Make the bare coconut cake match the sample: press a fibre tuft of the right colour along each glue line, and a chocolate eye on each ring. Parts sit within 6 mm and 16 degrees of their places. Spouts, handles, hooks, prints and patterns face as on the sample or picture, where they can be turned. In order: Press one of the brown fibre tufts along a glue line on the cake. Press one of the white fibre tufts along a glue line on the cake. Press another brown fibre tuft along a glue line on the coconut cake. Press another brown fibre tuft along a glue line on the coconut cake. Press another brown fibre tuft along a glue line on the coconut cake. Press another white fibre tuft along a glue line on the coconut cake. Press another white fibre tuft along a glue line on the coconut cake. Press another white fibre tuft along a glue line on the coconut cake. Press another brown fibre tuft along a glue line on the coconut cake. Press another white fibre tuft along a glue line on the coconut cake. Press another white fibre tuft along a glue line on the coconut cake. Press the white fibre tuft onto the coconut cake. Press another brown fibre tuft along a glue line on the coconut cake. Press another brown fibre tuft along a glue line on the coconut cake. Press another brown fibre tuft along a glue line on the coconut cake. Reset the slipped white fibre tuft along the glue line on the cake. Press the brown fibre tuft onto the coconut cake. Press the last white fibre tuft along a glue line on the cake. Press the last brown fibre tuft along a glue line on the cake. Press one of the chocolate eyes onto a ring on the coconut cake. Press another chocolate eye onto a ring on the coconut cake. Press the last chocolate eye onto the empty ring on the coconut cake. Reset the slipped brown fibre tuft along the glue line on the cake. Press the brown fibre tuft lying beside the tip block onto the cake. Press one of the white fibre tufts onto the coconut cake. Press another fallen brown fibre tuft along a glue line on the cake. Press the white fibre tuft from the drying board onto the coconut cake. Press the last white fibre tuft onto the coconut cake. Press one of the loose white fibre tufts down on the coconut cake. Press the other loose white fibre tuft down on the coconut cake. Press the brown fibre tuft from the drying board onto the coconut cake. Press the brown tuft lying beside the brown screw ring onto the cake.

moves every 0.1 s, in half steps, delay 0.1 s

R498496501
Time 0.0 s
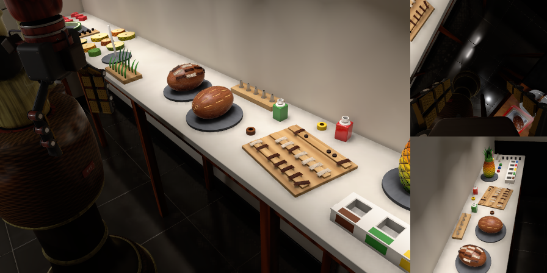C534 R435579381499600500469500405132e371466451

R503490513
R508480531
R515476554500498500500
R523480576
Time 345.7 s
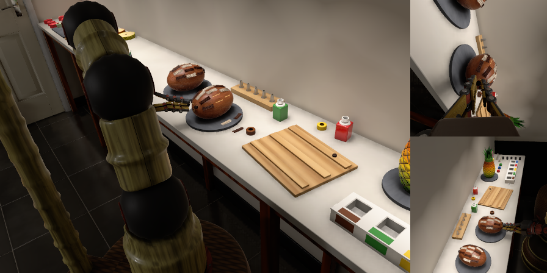C534 R467641516590535528535406505010e436544427

R505498497
hold
R503496497
hold
hold
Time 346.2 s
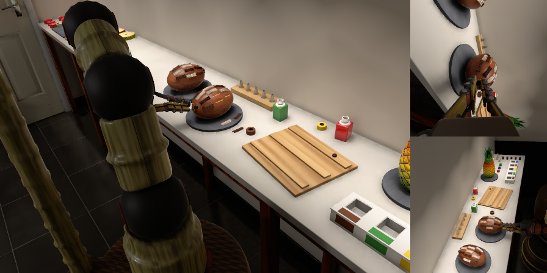C534 R468641516590535528535406505010e436544427

R509498504
R516500510
R514500508
R510500501
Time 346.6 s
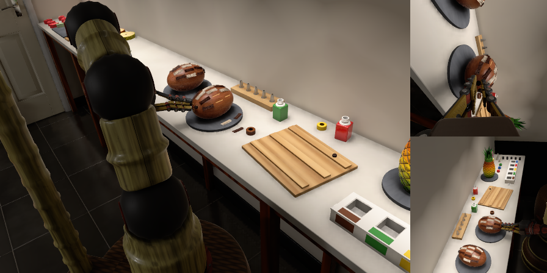C534 R470642518590535527535406505010e437545428

Re504528493
Re504528493
hold
hold
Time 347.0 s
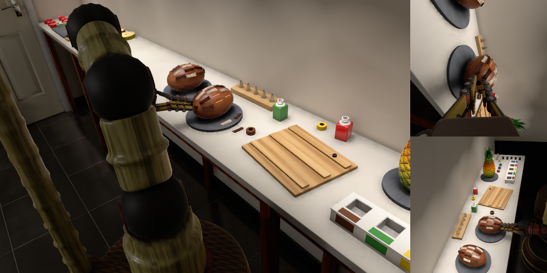C534 R470642518590535528535406505010e438545428

R505498497500502500510
hold
Re503516497
Re503516495
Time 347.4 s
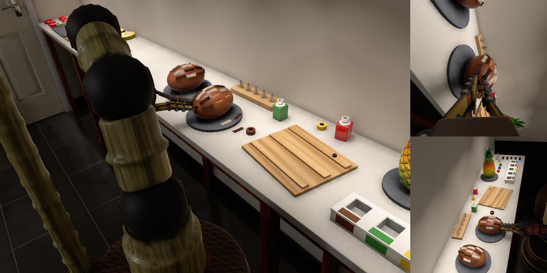C534 R470642518590535527535406504008e438546427

hold
hold
hold
hold
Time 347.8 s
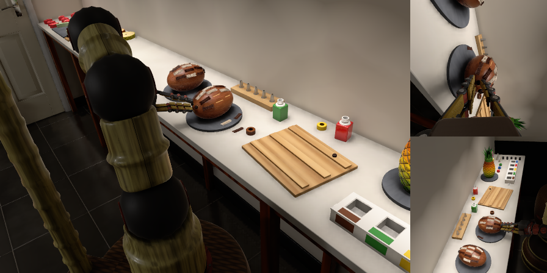C534 R470642518590535527535406504020e438547427

R501496496
hold
hold
R502496499
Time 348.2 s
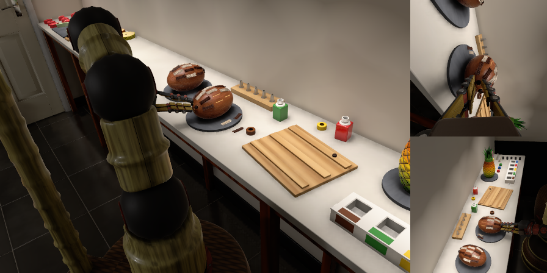C534 R470642518590535527535406504020e438547427

hold
hold
hold
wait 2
R491492494
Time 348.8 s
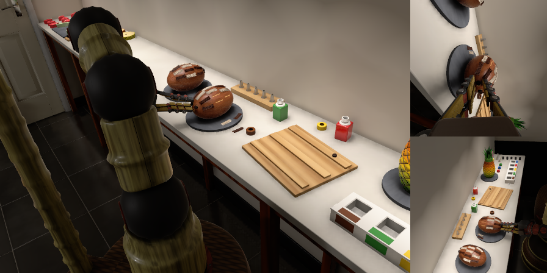C534 R470642518590535527535406504021e438547427

R484486490499500502497
R488470484501502504500
R499454479500504506500
R518440470501506513500
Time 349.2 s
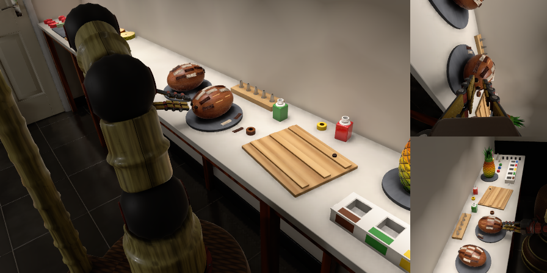C534 R468637515589537526537407504021e439543423

R539430463502510515500
R558430451501514519500
R572440446503514521500
R583452445502516523500
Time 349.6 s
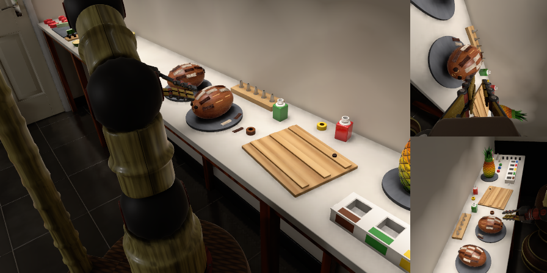C534 R477624507586547520548412500018e446532414

R587464442502516525500
R591476443504518526500
R593486444503518528500
R593494444503518528500
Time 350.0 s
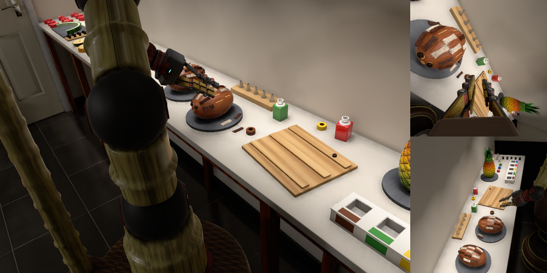C534 R499618493575565511566425490018e460520396

R593500444503518528500
R593508444503520528500
R595514446503520530500e531494475
R595518446503518530500e529496483
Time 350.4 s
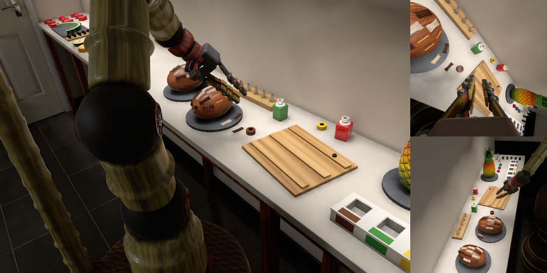C534 R519620482560580503578442478018e468517387

R593522446503518528500e529496491
R590524447503518528500e532498498
R590530447503518528500
R590532449504518526500
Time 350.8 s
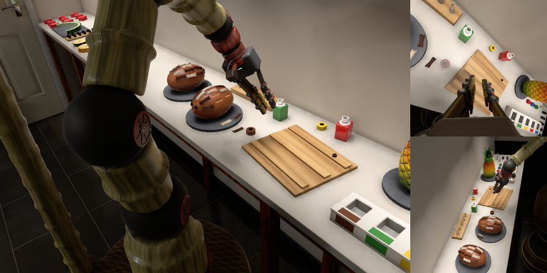C534 R536626472544590499585458467018e473516385

R590536449502516523500
R588538449502516523500
R588540449502516523500
R586542448503514521500
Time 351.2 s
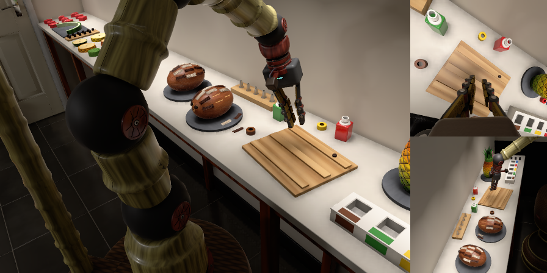C534 R558635460522597496586479454018e486518389

R583544449501512519500
R574542453502510517500
R564540461501510513500
R545532470502508509500
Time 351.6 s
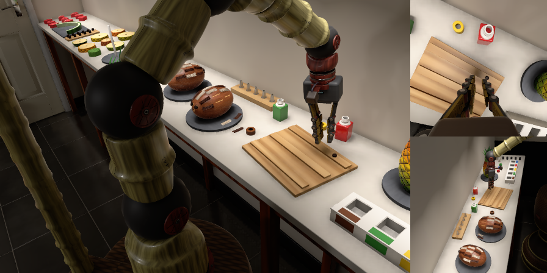C534 R575646450508600497584492447018e501523393

R526524480501504504500
R511514490500502500500
R501506496
R498500499500500500500
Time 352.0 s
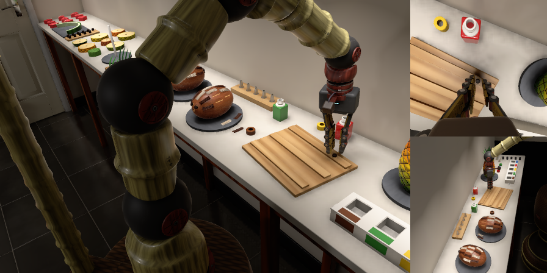C534 R579650447505600497583494444018e505525394

hold
hold
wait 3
R496496499
R494496500
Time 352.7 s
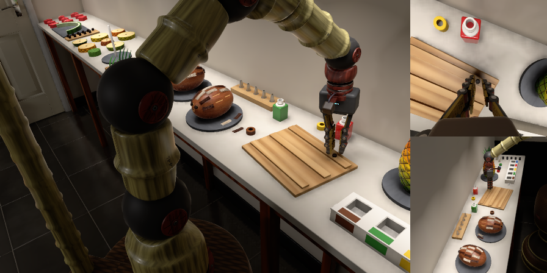C534 R579650447505600497583494445018e506525394

hold
hold
hold
R494506498
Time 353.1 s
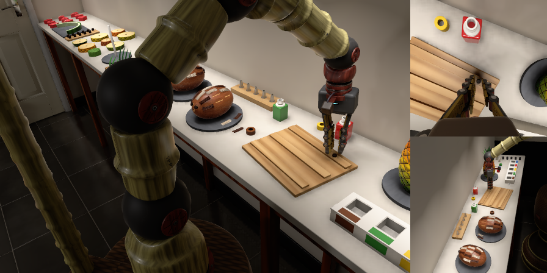C534 R578650447505600497583494445018e505525394

R492516498
R494516498
R498510499
hold
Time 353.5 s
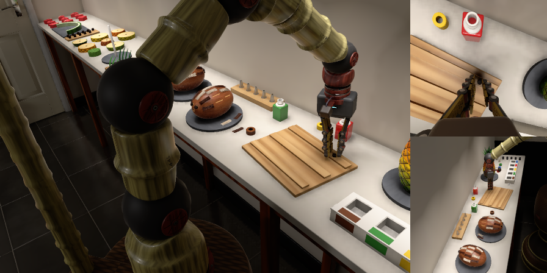C534 R578653447505600497583494445018e506526395

hold
hold
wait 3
R496494499500500500491
hold
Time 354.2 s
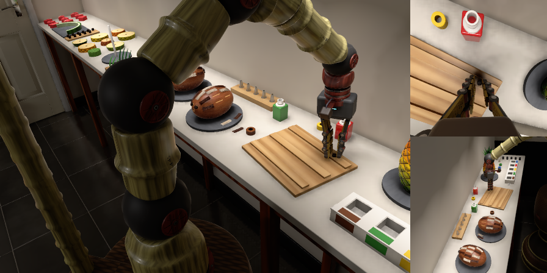C534 R578654447505600497583494445018e506526395

hold
hold
hold
hold
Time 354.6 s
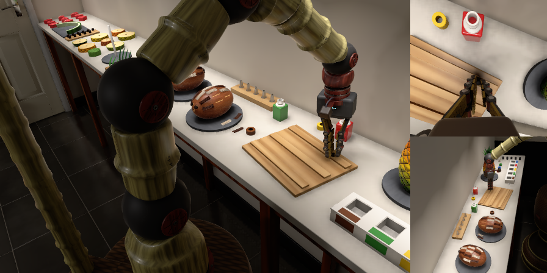C534 R578653447505600497583494445010e506526395

R499494498
R499484498
R489468503501500496500
R475456510503496490500
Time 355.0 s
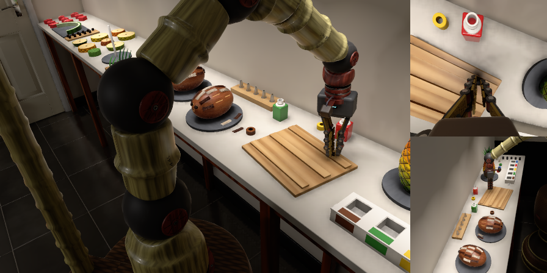C534 R577651448505600497583494445009e504525394

R456448519502494484500
R437444529503492480500
R424444538504490476500
R417446540505490472500
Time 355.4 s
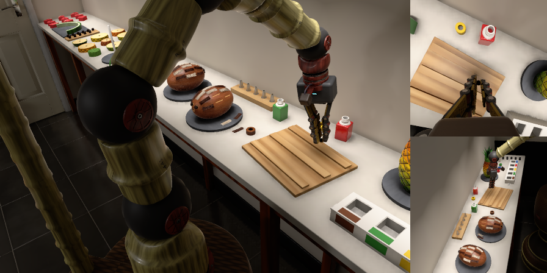C534 R567641453518598500584484449009e494520390

R411452541506488469500
R408458542509486467500
R408462542509486467500
R411468541506488469500
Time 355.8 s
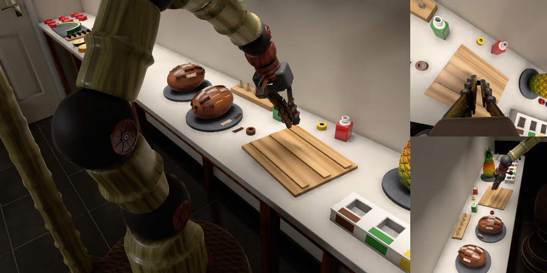C534 R545630464544589508582463456009e473516377

R413474539506488469500
R417480540509486467500
R418482538509486467500
R418486536509486467500
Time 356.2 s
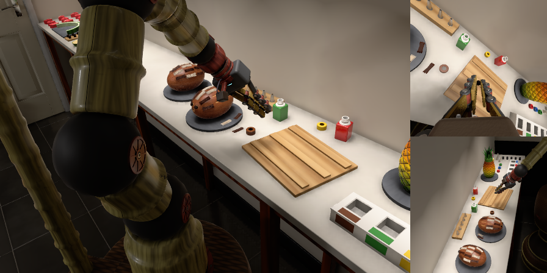C534 R527626473565574518574445462009e467519373

R420490539507486467500
R419494541507486467500
R419498541507486467500
R419502541509486467500
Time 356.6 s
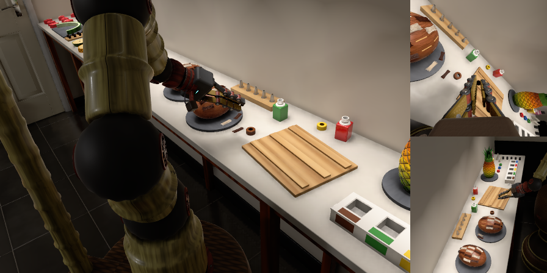C534 R508625482579554529561428466009e464524379

R419508541509486467500
R419514543507486467500
R418522545507488465500
R418530547507488465500
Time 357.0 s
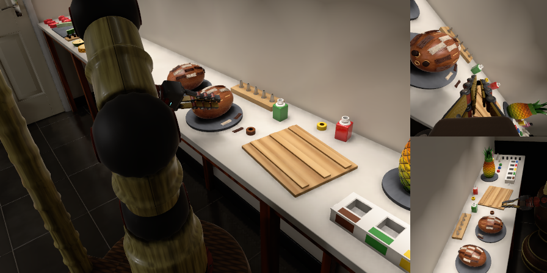C534 R490628492587530539544417467009e454534394

R419540549507486467500
R423548548506486469500
R435556545505488472500
R450560543504490476500
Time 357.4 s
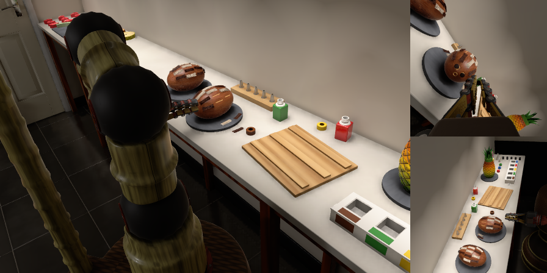C534 R472638504587507548526410466009e441550412

R470556536503492480500
R489544526501494488500
R502526515502496494500
R509510506501498496500
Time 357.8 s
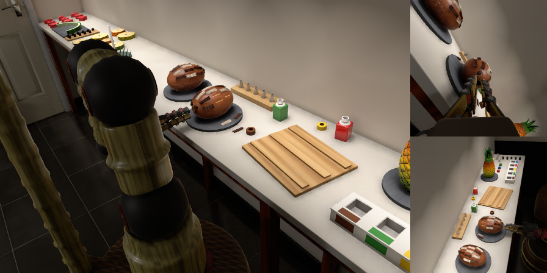C534 R467648510585497552518408465009e435563421

hold
R504498499
hold
hold
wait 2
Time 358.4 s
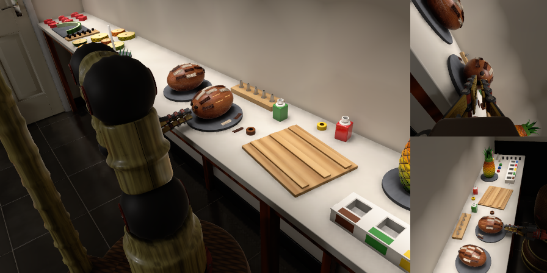C534 R468648511585496553517408465009e435564422

Re505512489
R505496497
R507496496
hold
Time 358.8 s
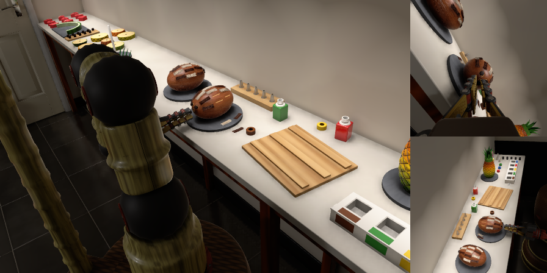C534 R468648511585496552517408465009e436564421

hold
R508496502
R513494505
R513494505501498498500
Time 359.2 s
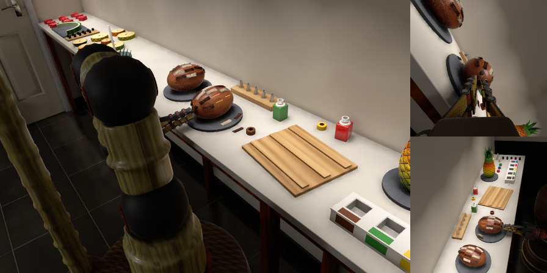C534 R470648512585496552517408465009e437564421

R508496502
R504498499
hold
hold
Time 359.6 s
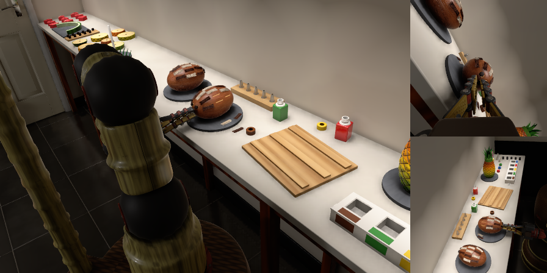C534 R471648512585495553517408465008e437564422

R504496499499502502513
Re500510500
R504496499502500501500
hold
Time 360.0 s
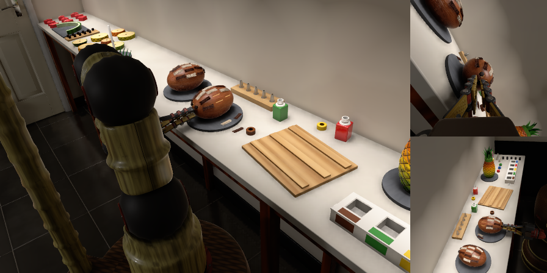C534 R470648512585496552517408465008e437565422

hold
hold
hold
hold
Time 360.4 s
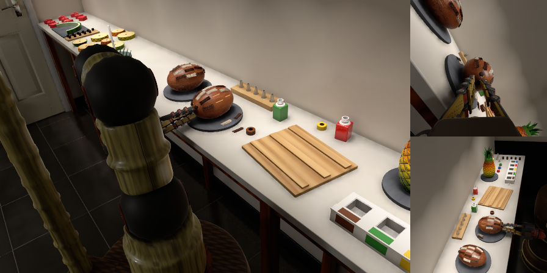C534 R471648512585495553517408464020e438565421

hold
hold
R501496498
hold
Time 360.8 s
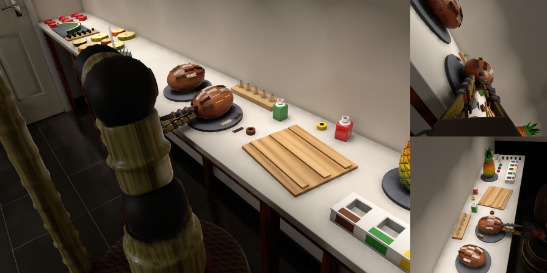C534 R471648512585495553517408464020e437565421

hold
hold
hold
R499496496
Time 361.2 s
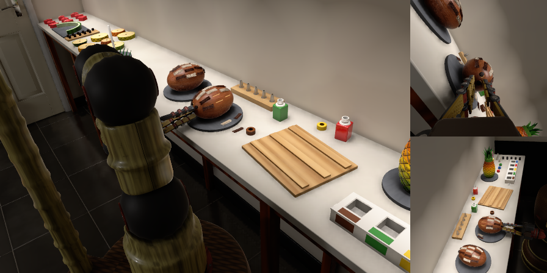C534 R471648512585495553517408464021e437565421

hold
R499498496
hold
hold
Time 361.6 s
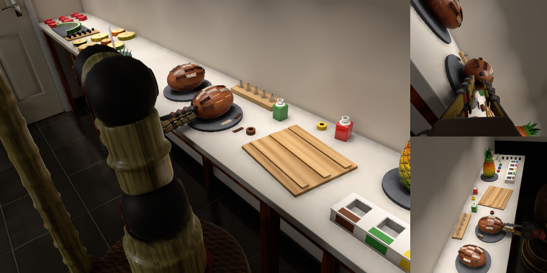C534 R470648512585495553517408464021e437565421

hold
R495496495
R488496489499500502500
R484490483496500507500
R483480479494502515500
